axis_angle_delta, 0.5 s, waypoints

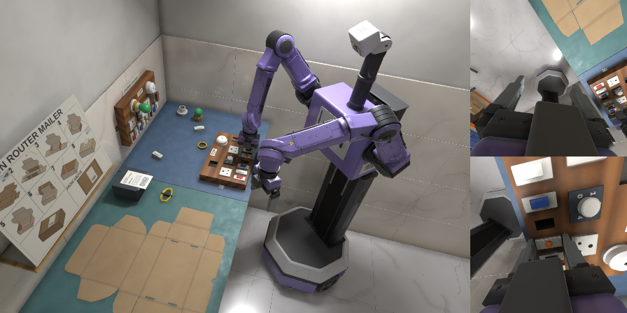R 362 -253 55, 0 0 -100, 74 -68 0, 56. L 554 141 273, 0 0 -100, 0 -100 0, 94. Base. Camera 1050 704 1162, -39 -60 -69, -87 48 7

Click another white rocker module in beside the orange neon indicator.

right position: 1.9 -5.6 4.0; rotation: 0.00 -0.01 -1.00 10.6; gripper: 4.8
left position: 0.0 0.0 0.0
base: 0.0 0.0 0.0
